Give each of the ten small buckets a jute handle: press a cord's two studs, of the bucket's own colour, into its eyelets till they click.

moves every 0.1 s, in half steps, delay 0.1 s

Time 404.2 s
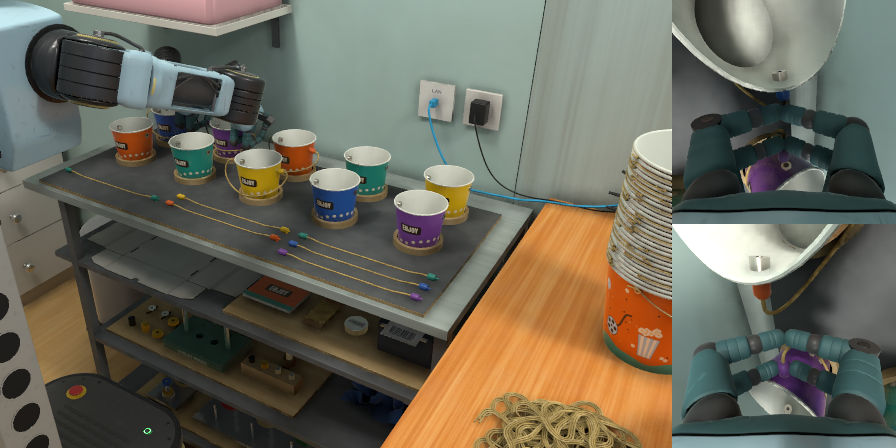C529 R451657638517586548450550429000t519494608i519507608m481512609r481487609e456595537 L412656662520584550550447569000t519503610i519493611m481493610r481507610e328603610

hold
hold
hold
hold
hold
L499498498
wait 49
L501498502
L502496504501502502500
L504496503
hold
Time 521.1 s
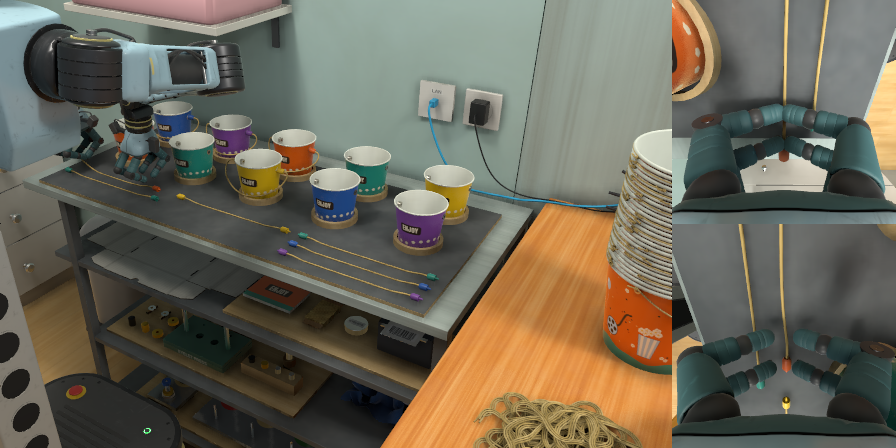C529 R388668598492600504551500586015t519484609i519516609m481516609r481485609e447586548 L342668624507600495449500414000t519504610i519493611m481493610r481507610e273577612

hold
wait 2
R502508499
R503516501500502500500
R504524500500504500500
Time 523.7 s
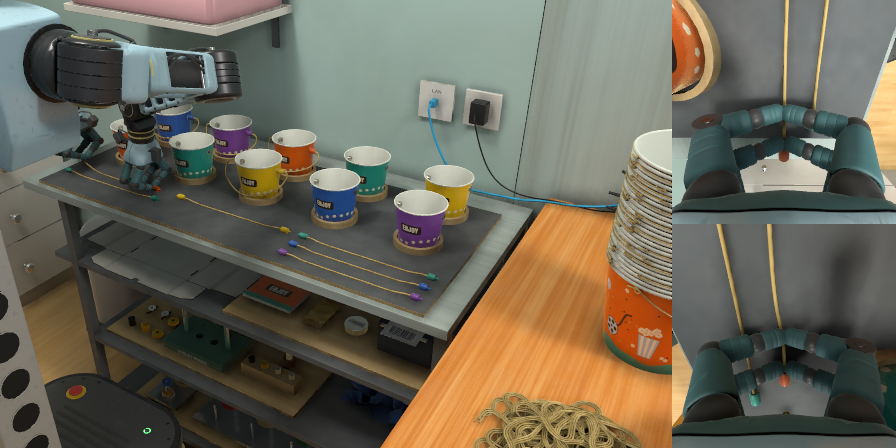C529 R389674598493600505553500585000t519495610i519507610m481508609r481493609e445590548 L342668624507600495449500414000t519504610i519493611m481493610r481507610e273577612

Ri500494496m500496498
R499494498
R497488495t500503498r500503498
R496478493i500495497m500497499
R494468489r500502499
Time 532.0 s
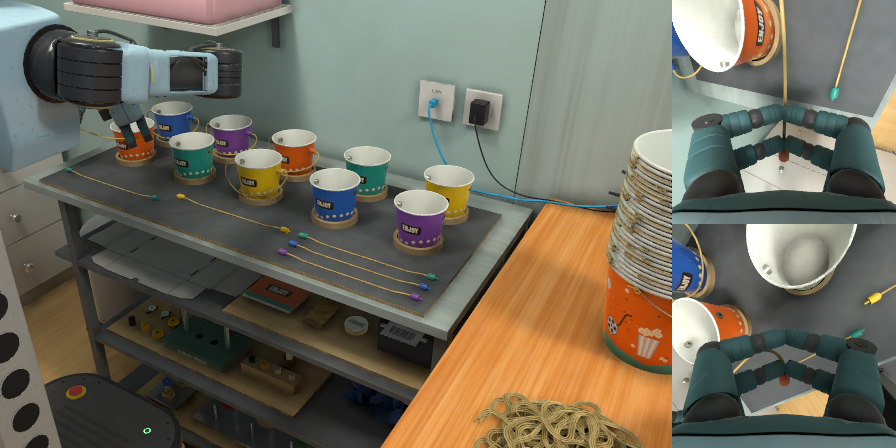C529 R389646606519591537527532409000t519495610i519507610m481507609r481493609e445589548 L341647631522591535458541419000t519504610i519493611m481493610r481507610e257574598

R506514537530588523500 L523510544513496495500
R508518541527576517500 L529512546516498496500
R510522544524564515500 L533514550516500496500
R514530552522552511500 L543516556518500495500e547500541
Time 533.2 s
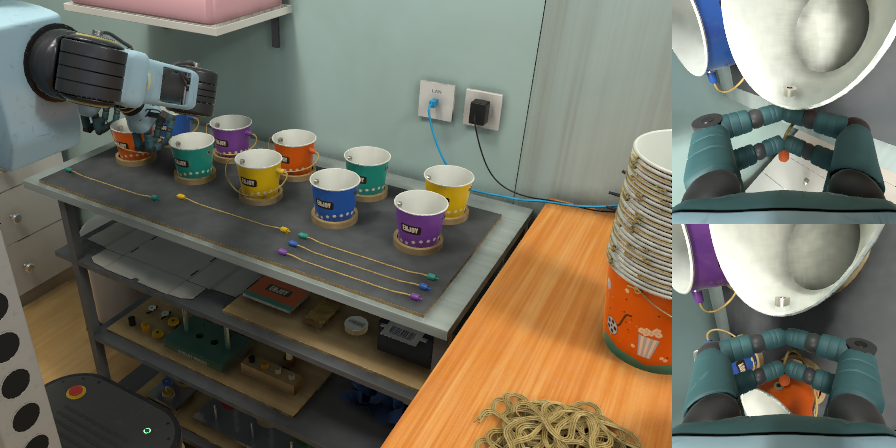C529 R396656628533585542462553424000t519495610i519507610m481507609r481493609e432598552 L356654651526583550462556426000t519504610i519493611m481493610r481507610e274576612

L506500499
L505498497
L504498495
hold
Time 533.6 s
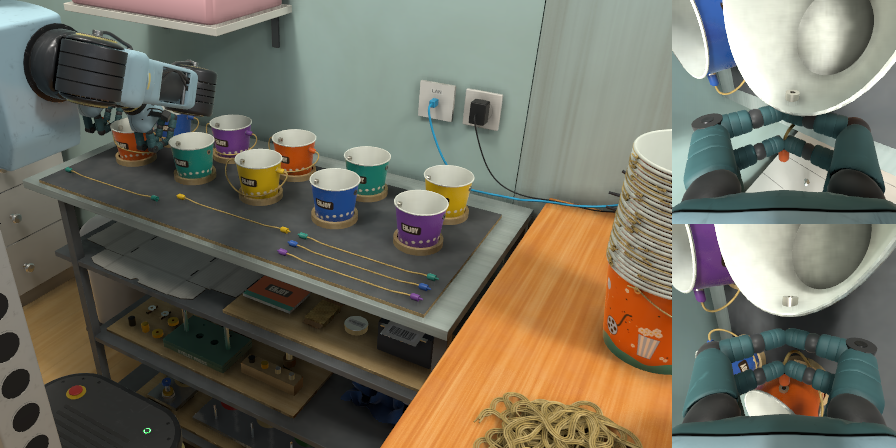C529 R396656628532584543462553424000t519495610i519507610m481507609r481493609e432598552 L357654652526583550462556426000t519504610i519493611m481493610r481507610e274576612

L503498496
Lt500496497i500506496m500504497
Lr500496497
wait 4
R501498497501502502500
R499498498
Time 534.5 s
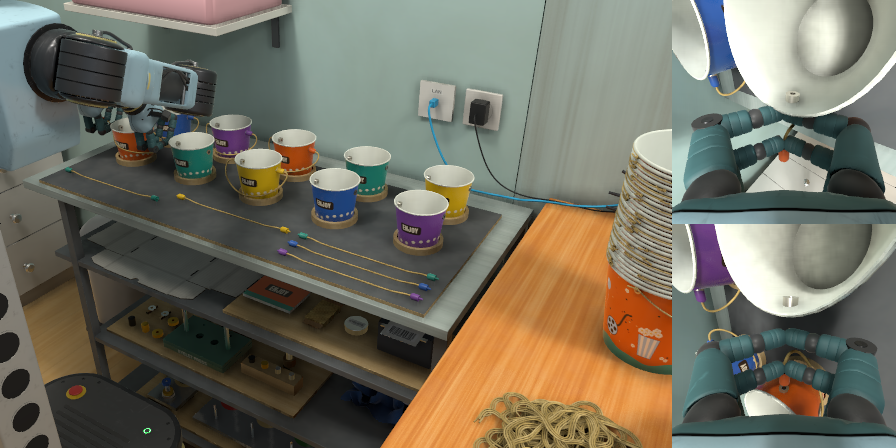C529 R396656629532584543462553424000t519495610i519507610m481507609r481493609e432598552 L357654651526583550462556426000t519504610i519493611m481493610r481507610e274576612

R497498499
R496498502
R495498503
R495498503
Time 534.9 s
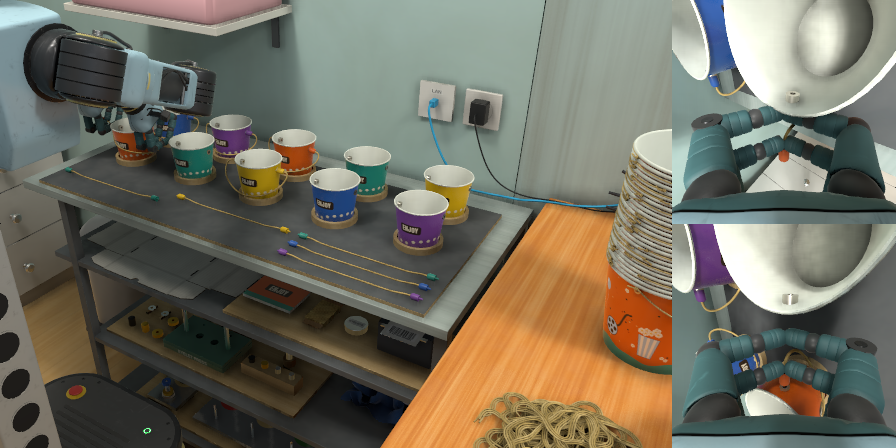C529 R396656629532585543461553425000t519495610i519507610m481507609r481493609e432598552 L357654651526583550462556426000t519504610i519493611m481493610r481507610e274576612

R494498501
hold
L503498496t500496498
hold
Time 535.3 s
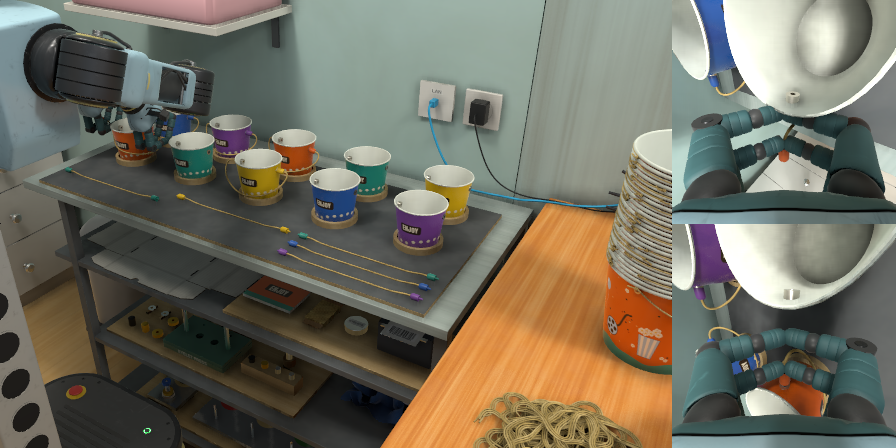C529 R395656629532584543461553425000t519495610i519507610m481507609r481493609e431597552 L357654652526583550462556426000t519504610i519493611m481493610r481507610e274576612

Lt500496497r500495496
Li500507495m500505496
hold
hold
R497498499500496500500t500506496i500490493m500493495r500507495
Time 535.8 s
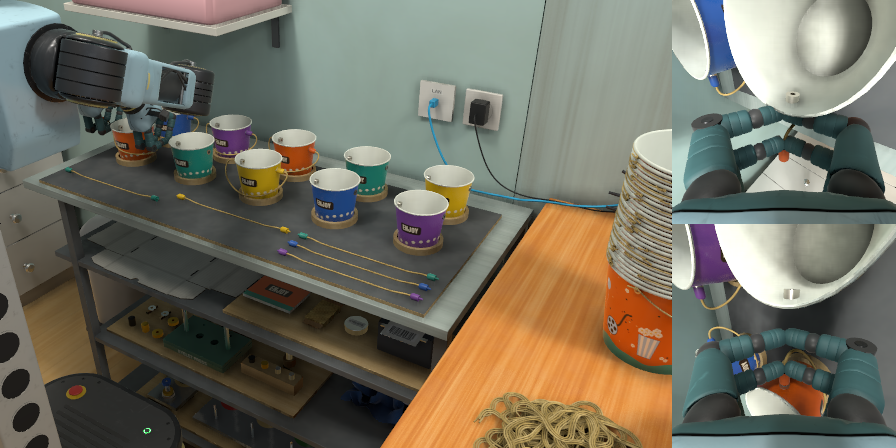C529 R395656629532584543461553425000t519495610i519507610m481507609r481493609e431598552 L357654651526583550462556426000t519504610i519493611m481493609r481507610e274576612

Rt500509493i500486489m500489491r500511491
R498500501500496500500t500510492i500485487m500487490r500513490
Ri500485487m500488490r500512490
hold
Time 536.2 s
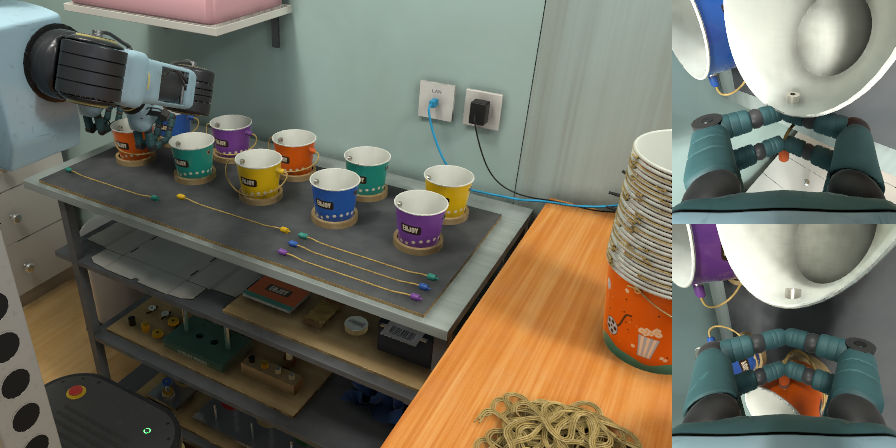C529 R395656630531585543462553424000t519496609i519506610m481506608r481494608e431597552 L357654651526583550462556426000t519504610i519493611m481493609r481507609e274576612

hold
hold
hold
hold
hold
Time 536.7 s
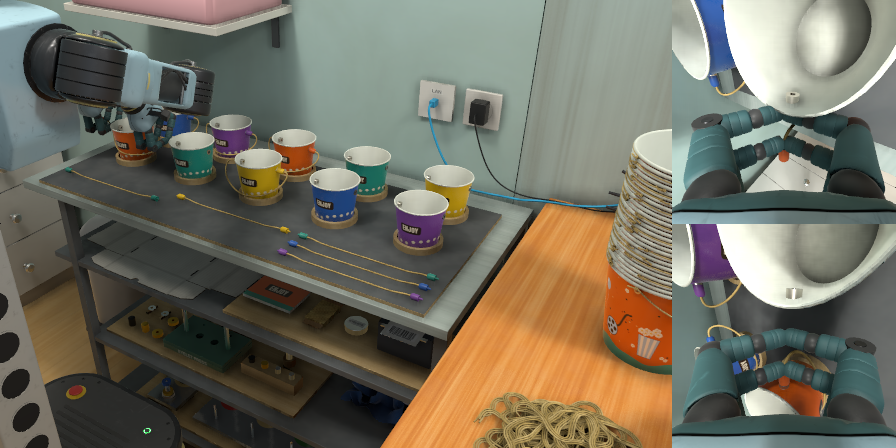C529 R395656630531585543462553424000t519496609i519506610m481506608r481494608e431597552 L357654651526583550462556426000t519504610i519493611m481493609r481507609e274576612

R496498497
R495498498 L504500495
R491498500 L506500494
R489498501 L510500493
R486498503 L511500492
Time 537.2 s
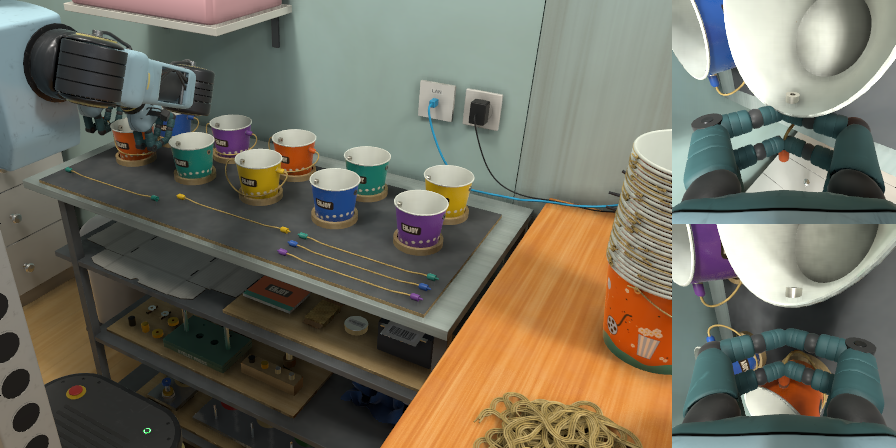C529 R395656630531585543462553424000t519496609i519506610m481506608r481494608e431597552 L357654651526583550462556426000t519504610i519493611m481493609r481507609e274576612

R482498505 L515500490
R480500506 L517502489
R480500506 L519502488
hold
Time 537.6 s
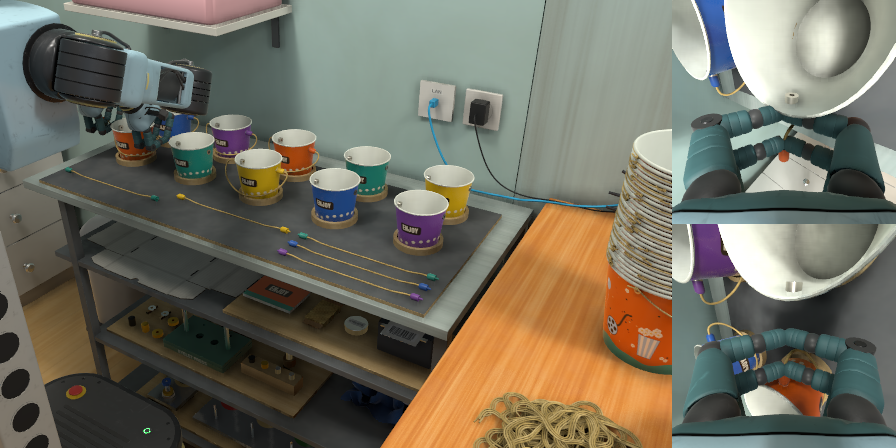C529 R394656630531584543462553424000t519496609i519506610m481506608r481494608e429597553 L357654651526583550462556426000t519504609i519493610m481493609r481507609e275576613

hold
hold
hold
hold
hold
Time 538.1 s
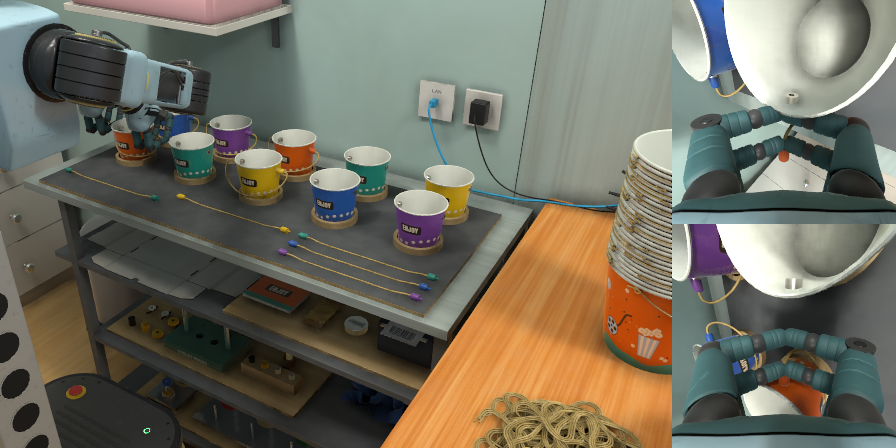C529 R394656630531585543462553424000t519496609i519506610m481506608r481494608e429598553 L358654651526583550462556426000t519504609i519493610m481493609r481507609e275576613

hold
hold
hold
hold
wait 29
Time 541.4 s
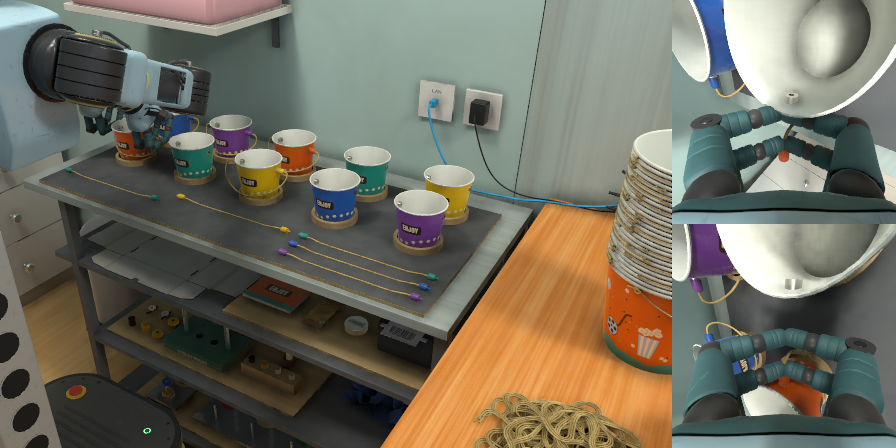C529 R394656630531585543462553424000t519496609i519506610m481506608r481494608e430598553 L358654651526583550462556426000t519503609i519493610m481493609r481507609e275576613

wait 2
R489496501t500508493i500486488m500490491r500510491 L511500492
R496498500t500507494i500488490m500491493r500509493 L506498494
R499498498t500503496i500493493m500495495r500504496 L501496497500500500500
R501498497t500494499i500503497m500504499r500496499 L494494501499498498500
Rt500488500i500510499m500510501r500489501 L488484504495496491500
Rt500489500i500510500m500511501r500489501 L484476508490494485500
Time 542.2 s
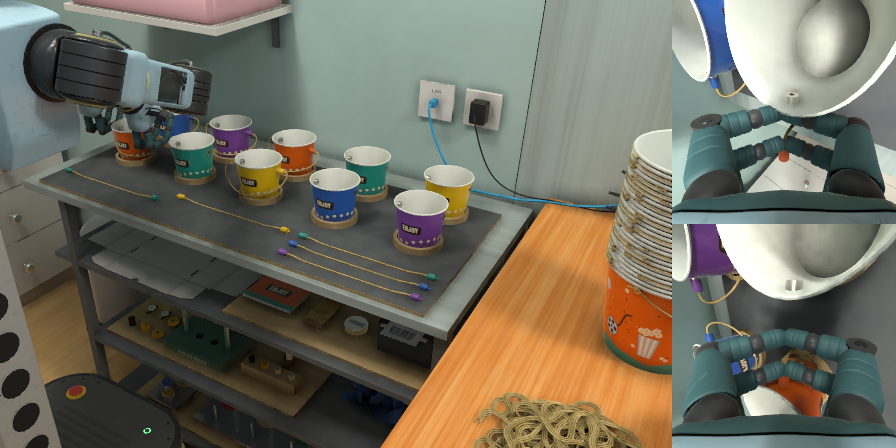C529 R394656630531585544462553424000t519494608i519507609m481507608r481493608e430598552 L357654651526583549462556426000t519504609i519493611m481493609r481507609e274576612

Rt500493501i500508501r500491502 L484470508484486479500t500497498i500506496m500503497r500496497
Rm500503501r500496501 L487470509482476475500m500504497
R499500498502502504500r500499500 L492474506479462473500t500496498i500507496
R497500499504502507500 L496478505477448469500m500505497r500495497
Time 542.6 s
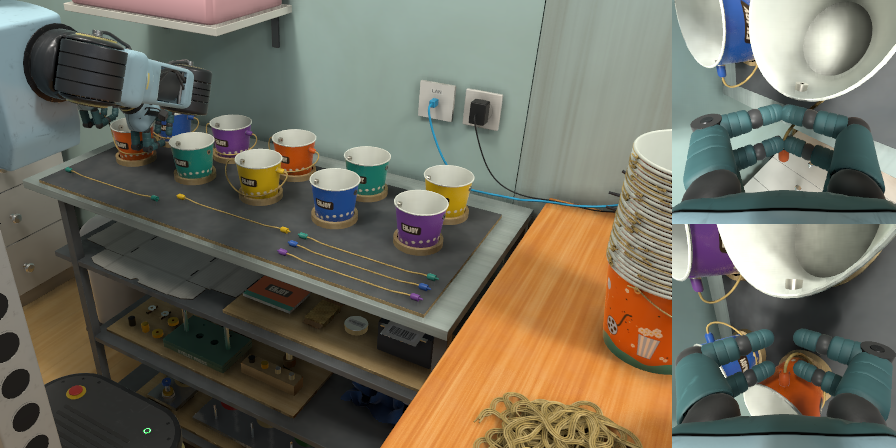C529 R394656630531585543462553424017t519484609i519517609m481517609r481483609e430597553 L355649653532584545475553419000t519504610i519493611m481493609r481507609e269575609

R494502501504504512500 L496480500474434464500t500496497i500507495
R490502503506504515500 L493482499470424460500
R486502503506506520500 L489484497467414454500
R484502504509506520500 L487486498463408452500e489498492
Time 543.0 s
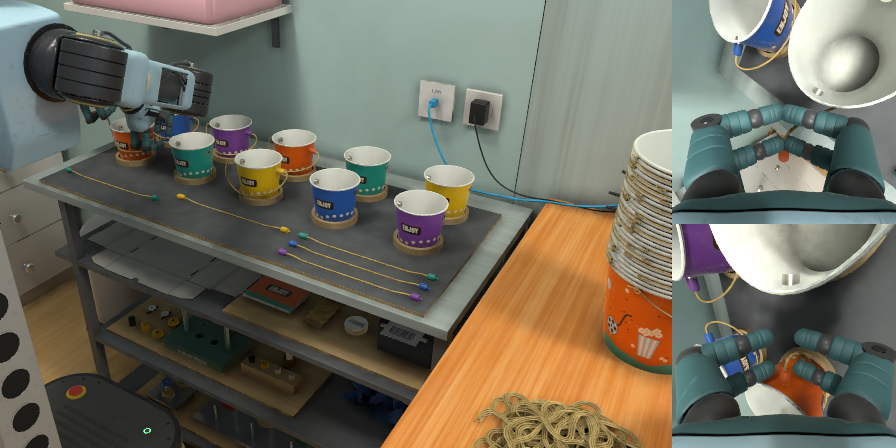C529 R393656631528585544459552425017t519484609i519517609m481517610r481483609e430598552 L354647653533584544508544410000t519504610i519493611m481493609r481507610e267575608

R486502503508506519500 L485488497462404450500
R488502502507504517500t500505500i500495500m500495500r500505500 L485490497462402450500
R491502500505502513500 L484494495462404450500
Rt500505500i500495500m500494500r500505500 L484496495463404452500
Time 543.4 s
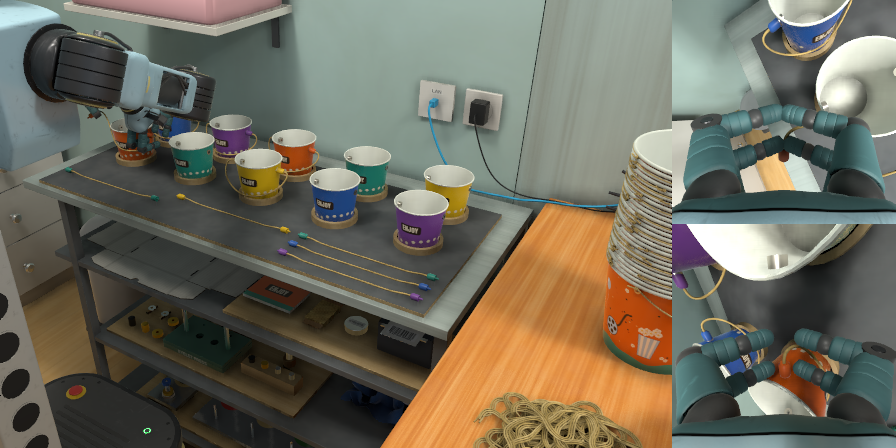C529 R390657632520586547450550429013t519486609i519515609m481515610r481485609e432600551 L352645653533584543566512426000t519504610i519493611m481493609r481507610e264575606

Rt500505500i500495500m500494500r500505500 L483500493465404451500
Rt500505500i500495500m500500499r500499500 L485504492466404452500
Rt500505500i500495500r500499500 L487508489466402452500
Rt500504500i500495500 L488510486466400452500
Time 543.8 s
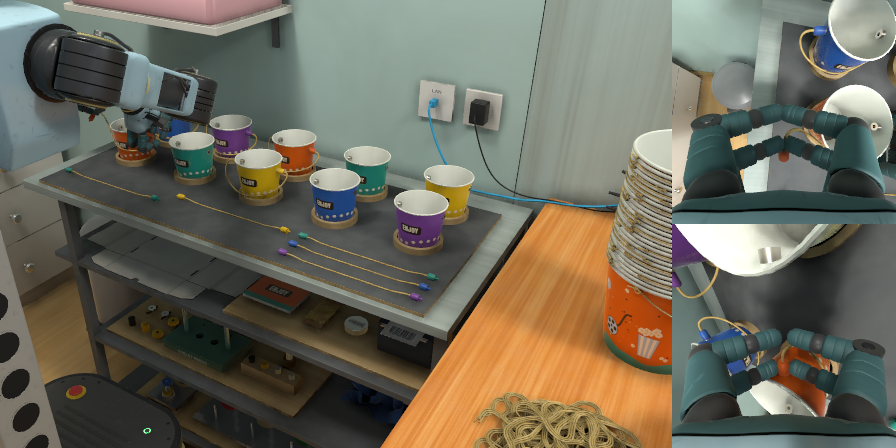C529 R389657632517586548449549430001t519492609i519509609m481513610r481486610e432601550 L349645653532584544593480470000t519504610i519493611m481493609r481507610e262576604

Rt500500499i500499499m500497498r500502498 L491512482468402453500
Rt500501498i500498497m500495497r500505497 L491514480471406454500
Rt500500498i500499498m500496498r500504498 L494516480476414459500
Rt500501499i500498498m500496498r500504498 L495518482479422464500e505504504
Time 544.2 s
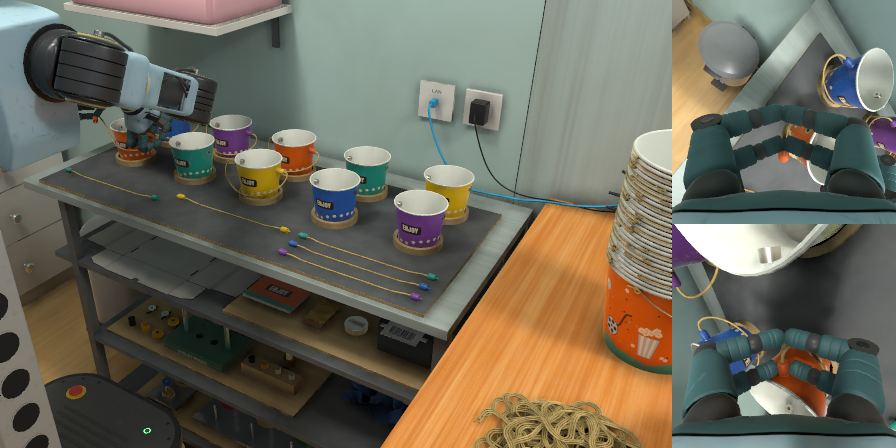C529 R389657632517586548449549430000t519494608i519507608m481512609r481487609e432601550 L347647650530584546586456524000t519504610i519493611m481493609r481507610e261578603

Ri500499499m500497499r500503499 L496518488482434471500
L499520494486446478500
L503524501489456483500
L507526510491464487500
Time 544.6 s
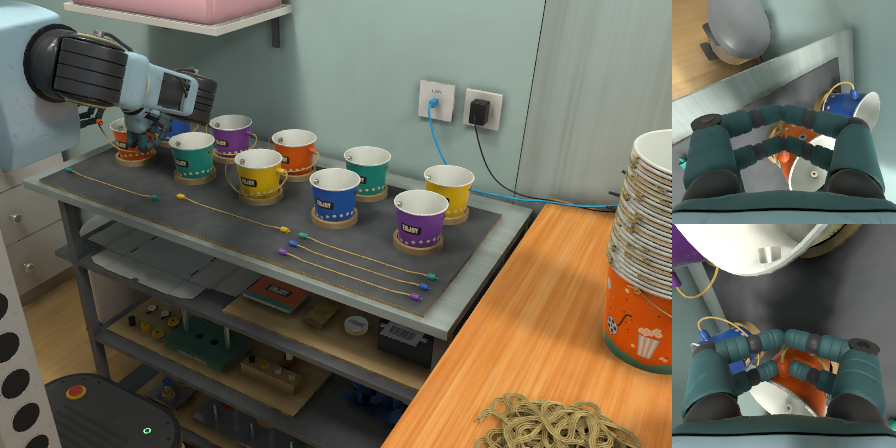C529 R389657632517586548449549430000t519494608i519507608m481512609r481487609e432601550 L347650649527584548566448554000t519504610i519493611m481493609r481507610e262578604

L511524517494474492500
L515518519497482495500
L517512523
L519508524
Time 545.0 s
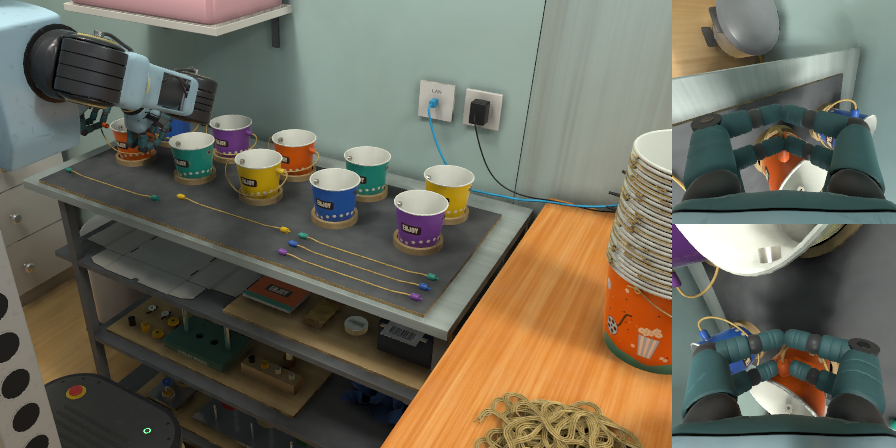C529 R389657632517586548449549430000t519494608i519507608m481512609r481487609e432601550 L348654651523584548553447566000t519504610i519493611m481493609r481507610e266580606

L519504524
L517502520500500500500
hold
hold
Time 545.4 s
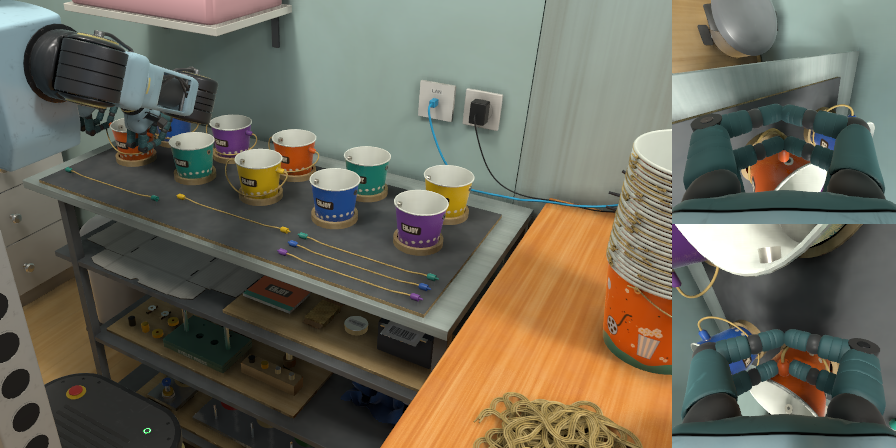C529 R389657632517586548449549430000t519494608i519507608m481512609r481487609e432601550 L351655655523584549551447568000t519504610i519493611m481493609r481507610e269582609

hold
hold
hold
hold
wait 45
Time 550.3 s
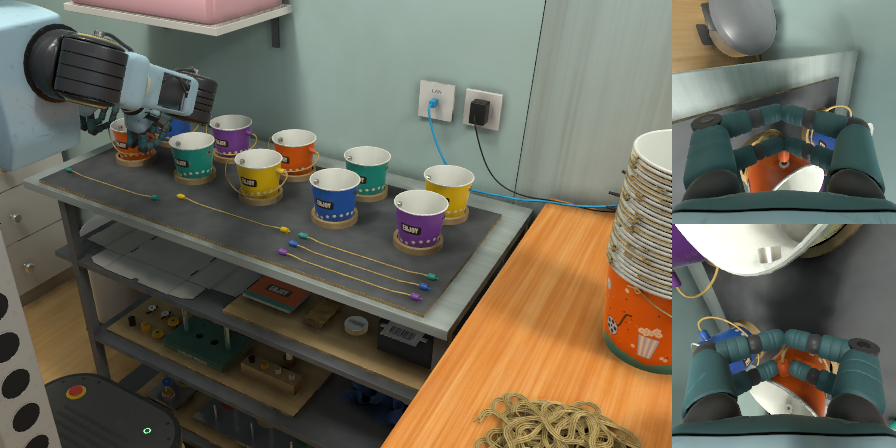C529 R389657632517586548449549430000t519494608i519507608m481512609r481487609e432601550 L351655656523584549551447567000t519504610i519493611m481493609r481507610e270582609

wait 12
L501498497501496502500
L501498497501494502500
hold
L503498496
L504498495
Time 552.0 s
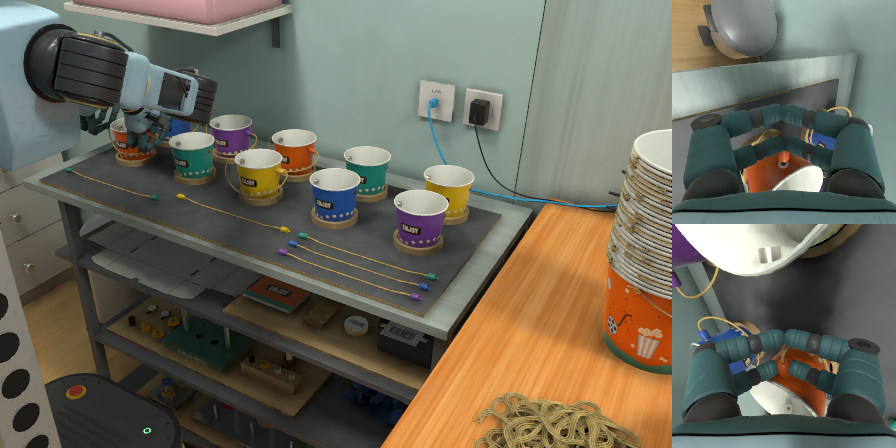C529 R389657632517586548449549430000t519494608i519507608m481512609r481487609e432601550 L351655656521584550550447569000t519504610i519493611m481493609r481507610e271582610

L506498494
L508498494
L507498492
hold
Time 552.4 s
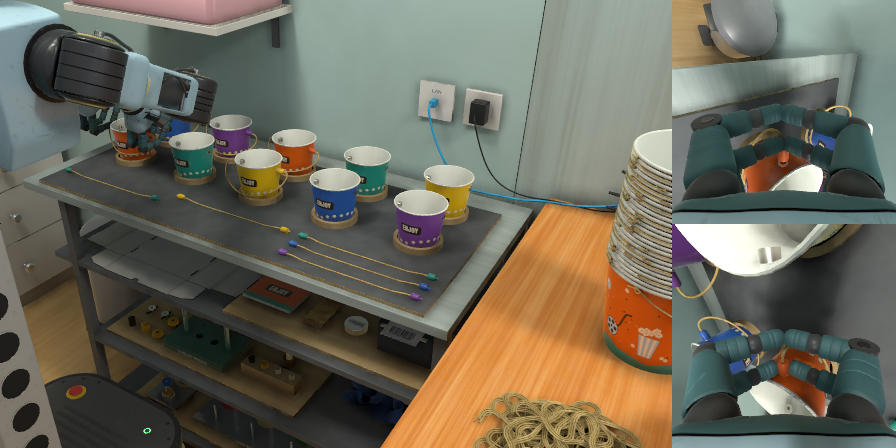C529 R389657632517586548449549430000t519494608i519507608m481512609r481487609e432601550 L352655656521584550550447569000t519504610i519493611m481493609r481507610e271582610

hold
R499498498 L503498496
hold
hold
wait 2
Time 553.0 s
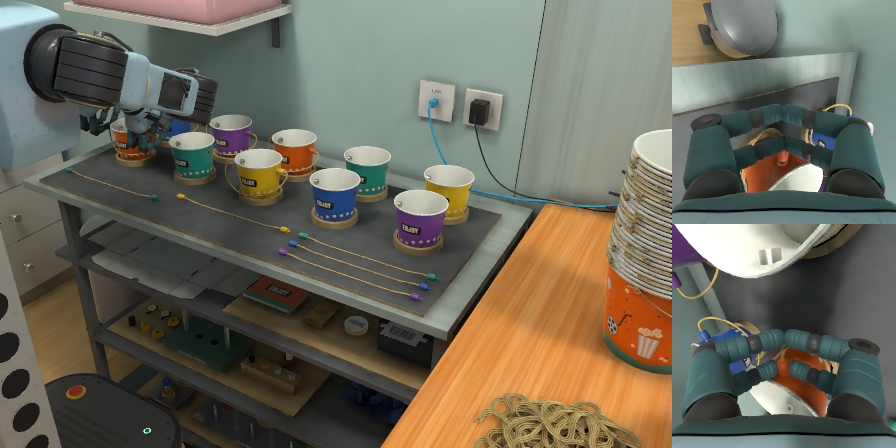C529 R389657632517586548449549430000t519494608i519507608m481512609r481487609e432601550 L352655655521584550550447569000t519504610i519493611m481493609r481507610e271582610

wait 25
L503498496500498500500t500495497i500509494m500506496r500494496
L502500495500496500500t500493494i500513490m500510492r500490492
R497498499 L503500494t500490492i500516486m500514488r500486488
Li500516486
L506498494m500513489
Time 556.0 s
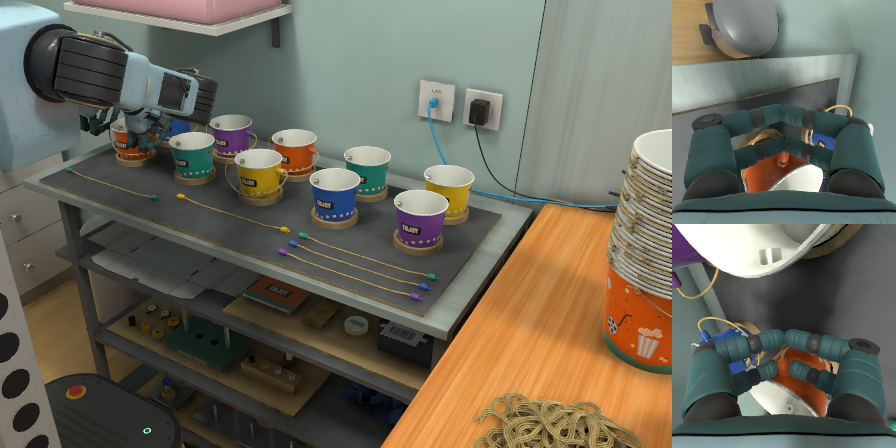C529 R389657632517586548449549430000t519494608i519507608m481512609r481487609e432601550 L352655655520584550549447570000t519503609i519494611m481494608r481506609e272583610

R496498500 L506498494
L508498494
R496498500
R496498500 L508498494
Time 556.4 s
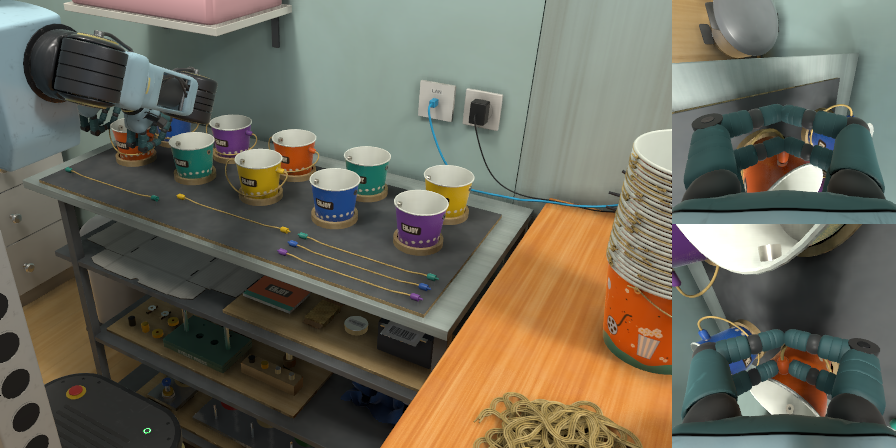C529 R389657632517586548449549430000t519494608i519507608m481512609r481487609e432601550 L353655655520584550549447570000t519503609i519494611m481494608r481506609e272583610

hold
R495498498
hold
hold
hold
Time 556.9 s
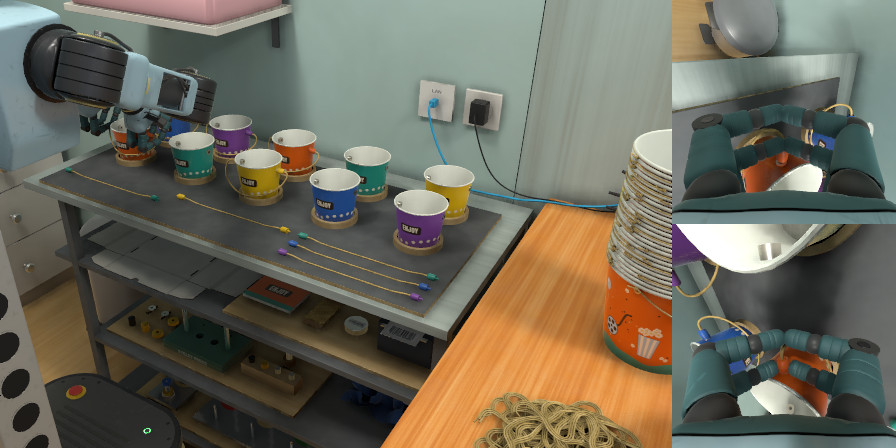C529 R389657632517586548449549430000t519494608i519507608m481511609r481487609e432601550 L353655655520584550549447570000t519503609i519494611m481494608r481506609e272583610

hold
R496498500
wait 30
L506498494501498502500
L505498493501496502500
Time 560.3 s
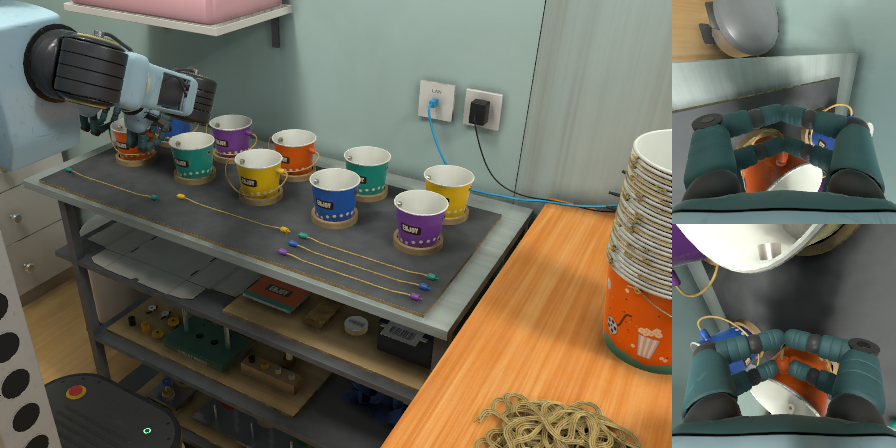C529 R389657632517586548449549430000t519494608i519507608m481511609r481487609e432601551 L353655655520584550549447570000t519503609i519494611m481494609r481506609e272583610

L505498493501494502500
L504498491500494500500
L504498491500494500500
L505498493500494500500
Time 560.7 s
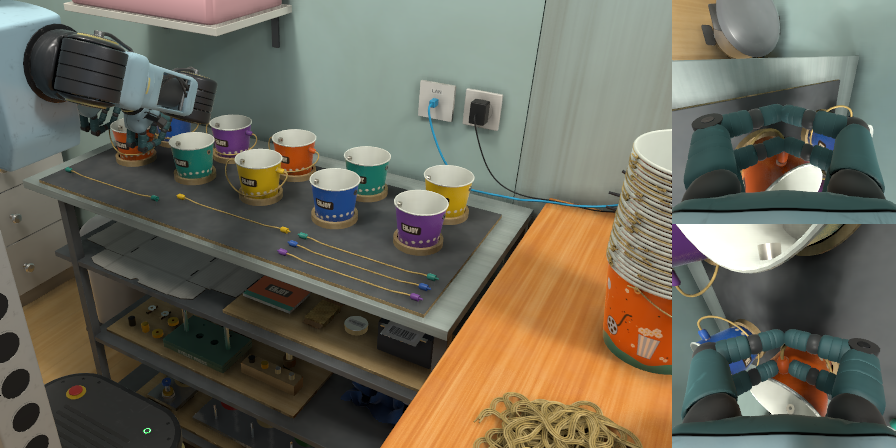C529 R389657632517586548449549430000t519494608i519507608m481511609r481487609e432601550 L353655654518584550547448571000t519503609i519494611m481494609r481506609e273583610

hold
hold
hold
hold
hold
